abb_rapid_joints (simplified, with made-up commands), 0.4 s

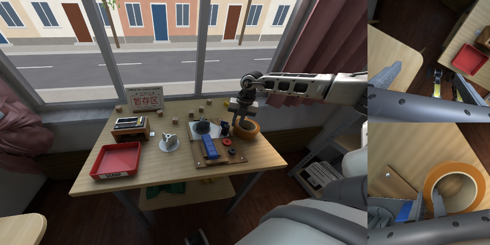R joints 105 76 -117 93 -87 78 62, 414 -452 44, 0 0 -100, -73 -68 0, 17. L joints 131 46 -119 80 117 -97 29, 481 302 272, 0 0 -100, 0 -100 0, 110. Torso joints 343. Base. Head -25 40. Camera 117 -36 426, 69 -32 -64, -42 -91 0
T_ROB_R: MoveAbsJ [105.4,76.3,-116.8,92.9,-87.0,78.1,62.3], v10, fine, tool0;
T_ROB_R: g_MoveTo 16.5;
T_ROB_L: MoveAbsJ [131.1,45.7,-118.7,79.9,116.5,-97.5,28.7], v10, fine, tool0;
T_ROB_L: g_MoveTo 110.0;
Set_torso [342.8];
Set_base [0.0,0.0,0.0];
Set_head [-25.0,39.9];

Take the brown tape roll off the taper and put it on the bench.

T_ROB_R: MoveAbsJ [104.9,76.1,-116.9,92.7,-87.2,77.5,62.4], v10, fine, tool0;
T_ROB_R: g_MoveTo 9.9;
